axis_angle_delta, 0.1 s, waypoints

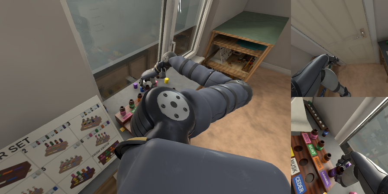R 182 -630 117, 0 0 -100, 100 -1 0, 23, tips 14 28 124, 23 65 125, 6 66 125, -10 43 56, -22 41 51. L 440 320 475, 0 0 -100, -100 0 0, 96, tips 15 12 123, 21 -106 124, 4 -106 125, -13 -107 122, -28 -104 102. Base. Head -77 46. Camera 68 -79 623, 16 -68 -72, -97 -22 0

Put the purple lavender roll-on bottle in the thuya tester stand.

right position: -0.2 0.0 -1.3; rotation: -0.28 0.63 -0.73 0.3; gripper: 0.7; thumb: 0.0 1.2 -0.3; index: -0.1 -0.5 -0.1; middle: 0.0 -0.7 -0.3; ring: 0.0 -0.1 0.0; little: 0.1 -0.2 0.2
left position: 0.0 0.0 0.0
head: 0.1 0.0
